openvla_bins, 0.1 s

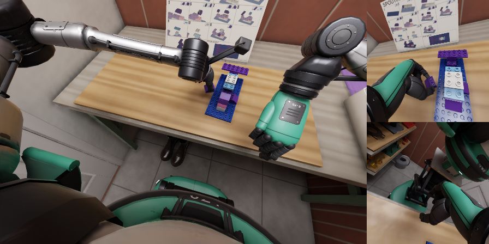R 210 54 330, 4 48 88, -41 81 -42, 32, tips 14 14 124, 15 79 125, 7 43 74, -10 40 66, -21 39 60. L 94 -133 464, 37 42 83, 11 87 -49, 14, tips 15 -26 124, 15 -67 125, 7 -43 64, -10 -41 57, -21 -40 52. Base. Camera 420, -4 -49 -87

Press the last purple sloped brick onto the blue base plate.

128 128 128 128 128 128 87 128 128 128 128 128 128 128 128 128 128 128 128 128 128 128 131 128 128 129 136 141 0 128 128 128 128 128 128 128 128 128 128 128 128 128 128 128 128 128 128
